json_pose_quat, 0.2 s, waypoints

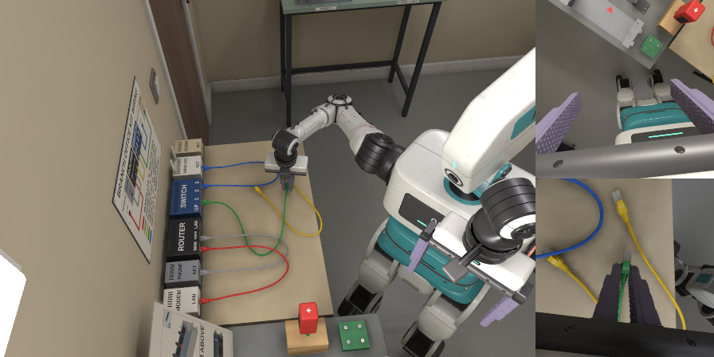R 141 -480 944, -12 -7 -99, -56 83 1, 12. L 361 90 1377, 0 0 -100, 0 -100 0, 128. Base. Camera 764 76 2075, -42 -44 -79, -69 73 -4
{"right": {"position": [0.141, -0.480, 0.944], "rotation": [0.065, 0.290, -0.955, 0.016], "gripper": 0.012}, "left": {"position": [0.361, 0.090, 1.377], "rotation": [0.000, 1.000, 0.000, 0.000], "gripper": 0.128}, "base": [0.000, 0.000, 0.000]}

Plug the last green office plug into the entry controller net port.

{"right": {"position": [0.142, -0.523, 0.961], "rotation": [0.062, 0.448, -0.892, 0.027], "gripper": 0.000}}
